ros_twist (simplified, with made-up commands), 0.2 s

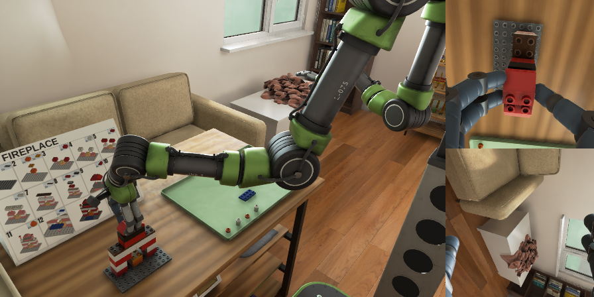R 538 -409 270, 83 -23 -50, 51 -4 86, 126, tips 0 -75 146, 12 74 147, -12 74 147. L 458 548 151, -4 1 -100, 100 0 -4, 25, tips 0 21 144, 12 -22 146, -12 -21 146. Base. Camera -146 858 751, 58 -64 -50, -72 -69 4

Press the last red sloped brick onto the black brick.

right_twist: {linear: {x: 0.000, y: 0.000, z: 0.000}, angular: {x: 0.00, y: 0.00, z: 0.00}}
right_gripper: {position: 0.126}
right_thumb: {thumb_x: 0.000, thumb_y: 0.000, thumb_z: 0.000}
right_index: {index_x: 0.000, index_y: 0.000, index_z: 0.000}
right_middle: {middle_x: 0.000, middle_y: 0.000, middle_z: 0.000}
left_twist: {linear: {x: 0.000, y: -0.002, z: -0.009}, angular: {x: 0.00, y: 0.00, z: 0.00}}
left_gripper: {position: 0.011}
left_thumb: {thumb_x: 0.000, thumb_y: 0.000, thumb_z: 0.000}
left_index: {index_x: 0.000, index_y: 0.000, index_z: 0.000}
left_middle: {middle_x: 0.000, middle_y: 0.000, middle_z: 0.000}
cmd_vel: {linear: {x: 0.000, y: 0.000}, angular: {z: 0.00}}
